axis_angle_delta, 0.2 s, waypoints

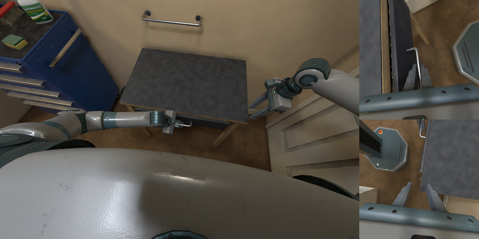R 460 -293 911, 0 18 -98, 100 0 -1, 49. L 438 48 667, 30 -44 -85, -94 2 -34, 12. Base. Camera 113 7 1472, 41 6 -91, 15 -99 0

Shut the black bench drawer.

right position: 0.0 0.0 0.0
left position: 0.7 0.3 0.0; rotation: 0.87 -0.50 0.00 0.7; gripper: 0.0
